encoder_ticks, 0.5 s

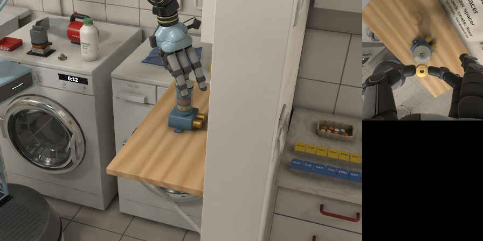R joints -27 33 -24 74 22 70 32, 822 206 1150, 10 14 -98, 86 -51 1, 24, tips 0 -26 157, 30 98 175, 0 21 160, -30 95 176. Torso joints 460. Base. Camera 1459 -909 1799, -41 74 -53, 87 50 2
1738,2426,1778,2886,2294,2843,2410,24,0,-26,157,30,98,175,0,21,160,-30,95,176,460,0,0,2048

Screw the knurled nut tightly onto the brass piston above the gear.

1727,2440,1775,2871,2296,2841,2449,9,0,-19,154,30,95,176,0,9,155,-30,95,176,461,0,0,2048
